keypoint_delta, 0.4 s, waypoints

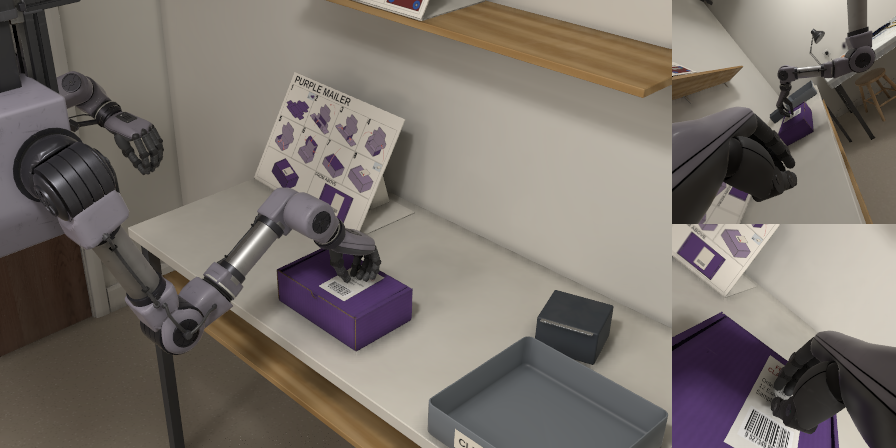R 14 1020 1570, 5 100 4, 74 -6 67, 9, tips 15 36 122, 22 59 125, 5 61 125, -12 62 122, -31 63 109. L -450 917 1870, 34 91 -22, -76 40 51, 3, tips 15 -38 124, 21 -56 125, 5 -56 126, -12 -56 122, -30 -57 109. Base. Camera 1872, -1 50 87, 100 2 0

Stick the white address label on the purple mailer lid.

R499505500488501489510499508t500489503i501506502m500502500r500501500l500500500 L499500500t500500500i500499500m500500500r500500500l500500500 B500500500
